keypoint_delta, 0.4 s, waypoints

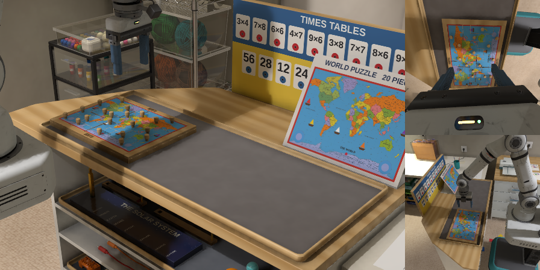R -173 476 1364, -1 100 0, -59 0 -81, 83. Base. Camera 667, 0 44 90, 100 0 0

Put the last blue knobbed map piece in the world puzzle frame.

R500500499517499523485499479 B500500500
